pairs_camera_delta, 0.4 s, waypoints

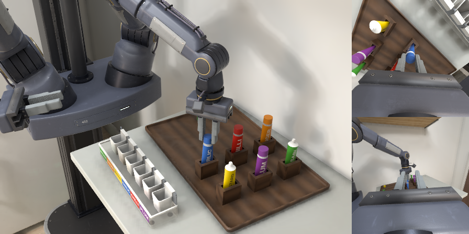R -264 -38 907, 97 -22 3, 15 54 -83, 26. L 86 53 1093, 2 83 55, -89 -24 39, 24. Base. Camera 782, -2 -83 -55

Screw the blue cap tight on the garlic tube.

R: position x=+0 y=+0 z=+0 rotation rx=+0.0 ry=+0.0 rz=+0.1 | L: position x=-1 y=+0 z=-1 rotation rx=+1.3 ry=+45.0 rz=+29.9 grip=-3 | base forward=+0 left=+0 turn_left=+0.0
